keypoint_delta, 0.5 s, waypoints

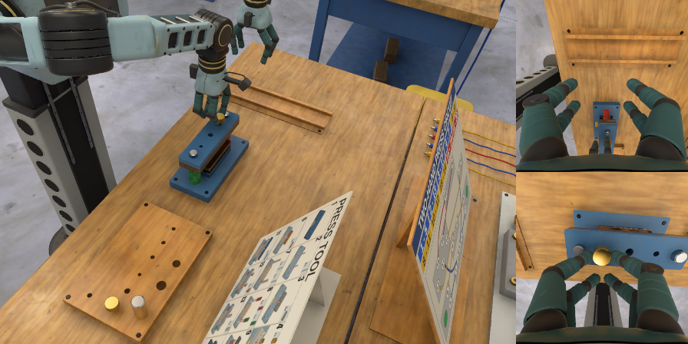R -62 666 777, 0 100 0, -35 -1 -94, 21, tips 18 -18 131, 19 19 131, -19 10 128, -19 -10 128. L 29 612 975, 0 100 0, 91 0 -42, 66, tips 19 41 131, 19 -41 131, -19 -41 131, -19 41 131. Camera 803, 5 74 67, 100 -7 0

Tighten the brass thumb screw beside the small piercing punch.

R519501511514499457491499543t500506498i500490497m500501500r500499500 L500500500504500498496500502t500501500i500500500m500500500r500500500
